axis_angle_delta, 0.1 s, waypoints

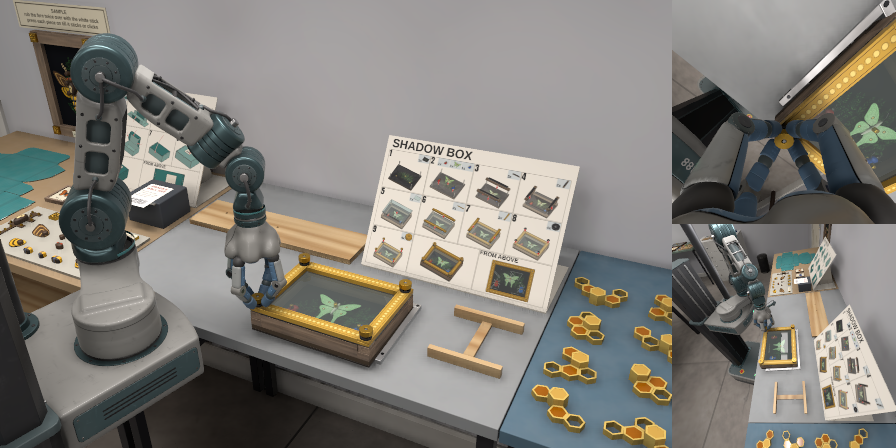R 325 -44 82, -7 -6 -100, 25 -97 4, 18, tips 0 -17 156, 17 0 156, 0 19 157, -20 0 157. Base. Camera -345 -940 846, 62 62 -48, 69 -72 -4

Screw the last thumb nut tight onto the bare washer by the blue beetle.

position: -0.2 -0.1 -0.4; rotation: 0.48 -0.88 0.00 3.0; gripper: 0.4; thumb: -0.1 2.1 -1.3; index: -3.5 0.2 -2.5; middle: -0.2 -3.8 -2.8; ring: 3.7 0.2 -2.6
base: 0.0 0.0 0.0
